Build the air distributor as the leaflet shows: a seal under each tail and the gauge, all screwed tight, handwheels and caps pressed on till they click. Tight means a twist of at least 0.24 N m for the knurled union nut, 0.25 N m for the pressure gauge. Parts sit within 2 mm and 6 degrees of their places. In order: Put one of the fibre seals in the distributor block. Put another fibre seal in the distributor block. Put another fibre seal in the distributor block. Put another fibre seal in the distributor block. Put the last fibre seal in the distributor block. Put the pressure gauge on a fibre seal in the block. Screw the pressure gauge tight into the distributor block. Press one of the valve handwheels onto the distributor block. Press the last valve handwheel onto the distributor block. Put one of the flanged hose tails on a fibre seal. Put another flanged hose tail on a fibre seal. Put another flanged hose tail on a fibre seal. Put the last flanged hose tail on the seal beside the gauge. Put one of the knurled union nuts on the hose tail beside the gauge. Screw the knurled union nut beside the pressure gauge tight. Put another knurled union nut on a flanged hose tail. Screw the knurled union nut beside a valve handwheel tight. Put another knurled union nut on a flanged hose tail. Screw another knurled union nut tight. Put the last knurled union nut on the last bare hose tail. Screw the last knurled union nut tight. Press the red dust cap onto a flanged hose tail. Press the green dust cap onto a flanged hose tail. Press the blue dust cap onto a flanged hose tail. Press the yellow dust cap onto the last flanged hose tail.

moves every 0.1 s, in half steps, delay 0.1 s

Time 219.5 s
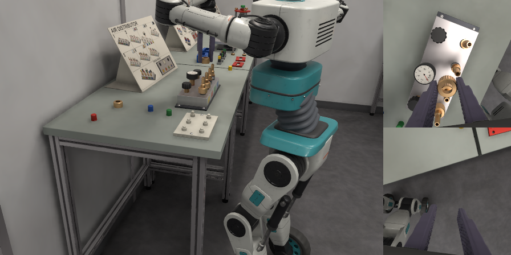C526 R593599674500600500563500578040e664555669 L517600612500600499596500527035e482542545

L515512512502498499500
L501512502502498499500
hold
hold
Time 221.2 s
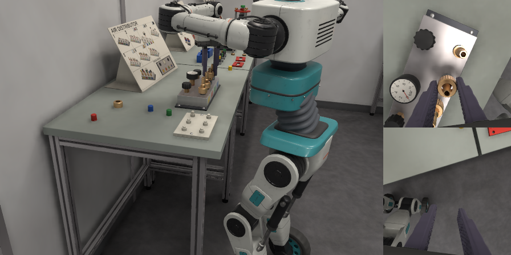C526 R593599674500600500563500578040e664555669 L521617615500600500596500529035e484549549

L500520500
L500518500500506500500
L500510500500544500500
L502502501500584500500
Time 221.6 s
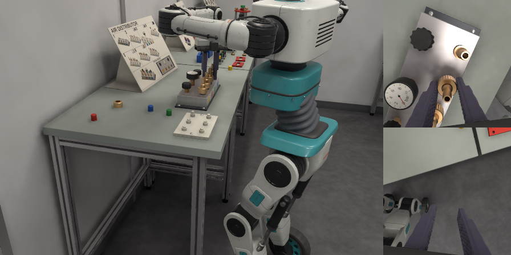C526 R593599674500600500563500578040e664555669 L521621614500600500596500527035e484552549

L502502501500602500500
L500502500500604500500e501500502
L500502500500604500500
L500502500500606500500
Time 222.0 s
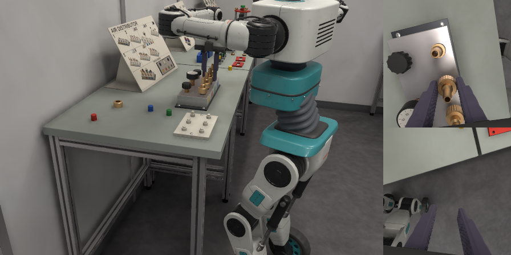C526 R593599674500600500563500578040e664555669 L521622614500600500591500459035e484553549

L500502500500606500500e501500502
L500502500500604500500
L500502500500604500500
L499502502500604500500
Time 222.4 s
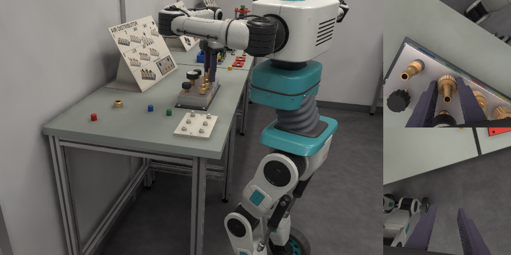C526 R593599674500600500563500578040e665554669 L521622614500600500525500403035e484553549

L499502502500604500500e501500502
L499502502500604500500
L499502502500604500500
L499502502500604500500
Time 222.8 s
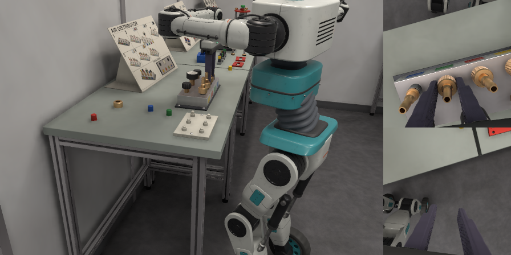C526 R593598674500600500563500578040e665554669 L521622614500600500457500410035e483553549

Re500502500 L499502502500606500500e501498502
L499502502500606500500
L501502502500604500500
L501502502500596500500
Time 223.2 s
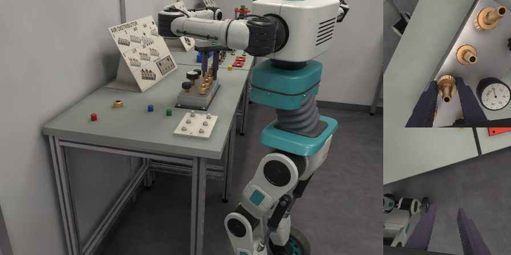C526 R593599673500600500563500578040e665554669 L521622614500600500405500468035e483554549

L501502502500560500500
L501502502500522500500
hold
hold
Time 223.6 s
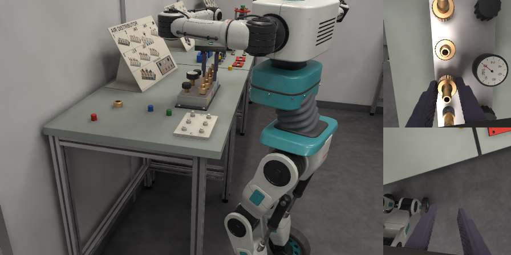C526 R593599674500600500563500578040e665554669 L521622614500600500401500514035e483554549

L500500500500500500500
hold
hold
hold
L500500500500500500514
L500500500500500500512
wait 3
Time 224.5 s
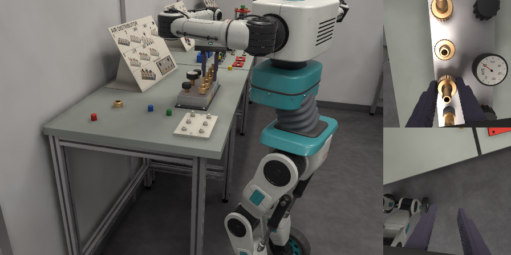C526 R593599674500600500563500578040e665554669 L521622614500600500401500515040e483554549

hold
L500500500500496500500
L499502502500460500500
L501502502500418500500
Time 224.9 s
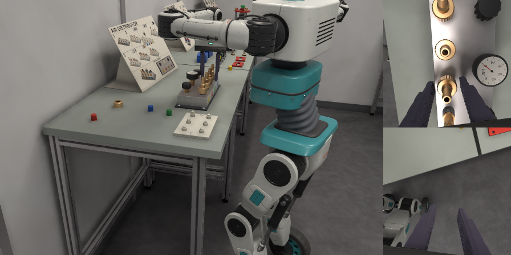C526 R593599674500600500563500578040e665554669 L521622614500600500400500510047e483554549

L501502502500396500500
L500500500499390502500e501496502
L500500500499390502500
L500500500500392500500
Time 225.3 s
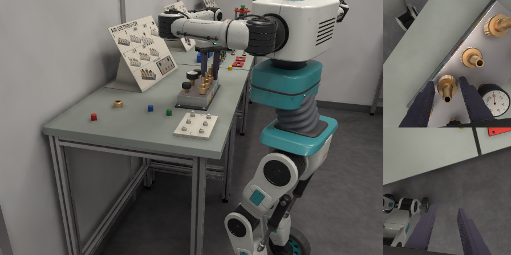C526 R593598674500600500563500578040e665554669 L521622614500600500422500437047e484555549

L500500500500390500500e498498499
L498500499500390500500
L500500500500390500500
L500500500500390500500
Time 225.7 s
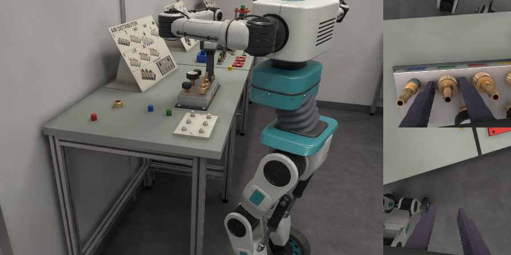C526 R593599674500600500563500578040e665554669 L521622614500600500495500400047e484555549

L500500500499392502500e501496502
L500500500500392500500
L500500500500390500500
L500500500500390500500
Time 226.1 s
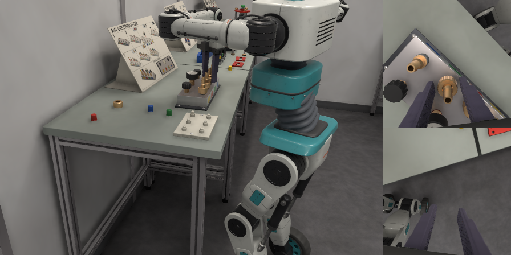C526 R593599674500600500563500578040e665554669 L521622615500600500570500429047e484555549

L500500500500390500500e498494499
L501500498500390500500
L500500500500392500500
L502500501500392500500
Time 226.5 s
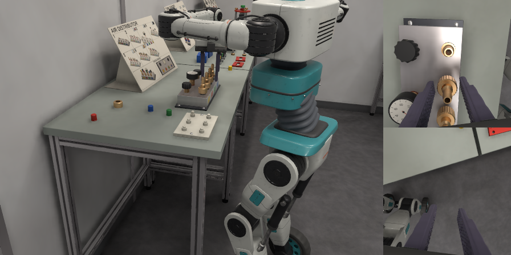C526 R593599674500600500563500578040e665554669 L521622614500600500600500504047e484555549

L500500500500390500500
L500500500500390500500e498494499
L500500500500390500500
L500500500500390500500
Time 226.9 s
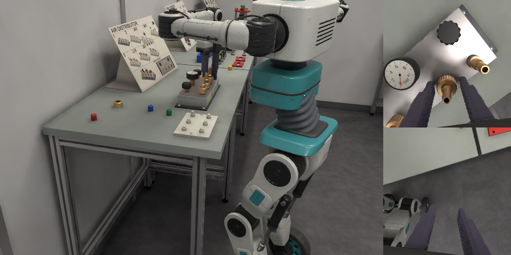C526 R593599674500600500563500578040e665554669 L521622614500600500564500577047e484555549

L500500500501392498500
L500500500500392500500
L500500500500390500500e500498500
L500500500500394500500
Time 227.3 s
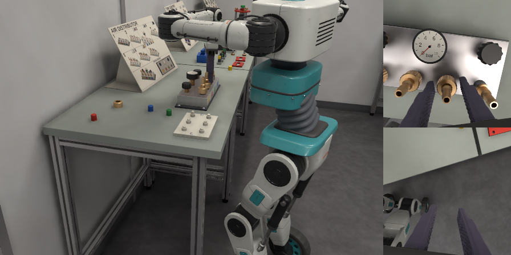C526 R593598674500600500563500578040e665554669 L521622614500600500476500597047e484555549

L500500500500428500500
L500500500500472500500
hold
L500500500502500501475
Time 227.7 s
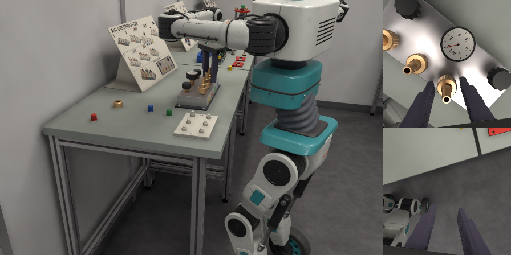C526 R593599674500600500563500578040e665554669 L521622614500600500446500584047e484555549

hold
L500500500500500500500
hold
hold
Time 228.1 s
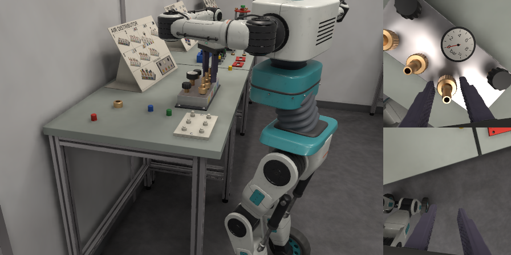C526 R593599674500600500563500578040e665554669 L521622614500600500446500584038e483555549

hold
L500500500500504500500
L500500500500536500500
L500500500500576500500
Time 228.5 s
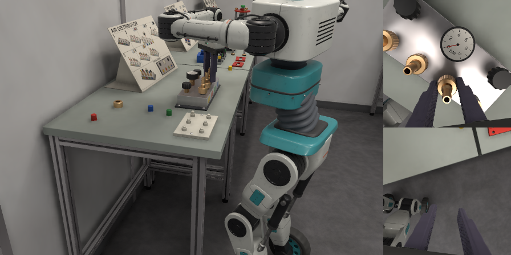C526 R593599674500600500563500578040e665554669 L521622614500600500450500587035e483555549

L500500500500596500500e498492499
L500500500500600500500
L499500502500602500500
L499500502500602500500
